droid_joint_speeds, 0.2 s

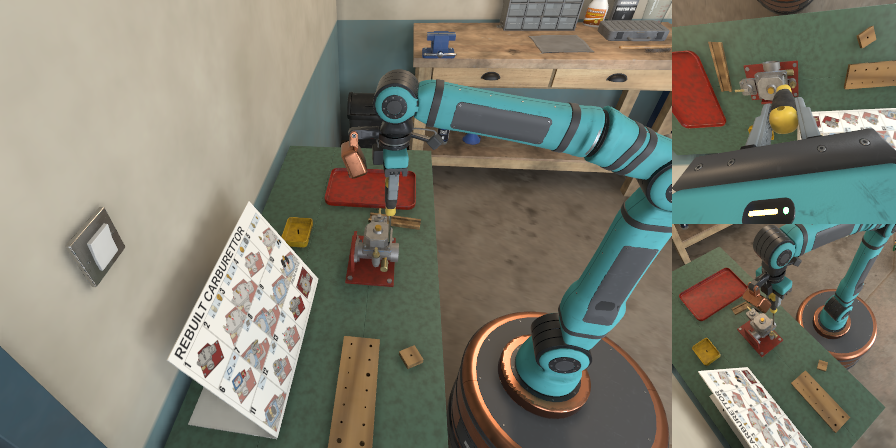R joints -12 -8 90 0 98 -13, 555 103 291, 0 0 -100, -41 91 0, 31. Camera 338 846 871, 33 -67 -66, -91 -41 -4

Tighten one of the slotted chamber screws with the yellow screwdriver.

[0.00, 0.00, 0.03, 0.00, -0.03, -0.14, 0.80]
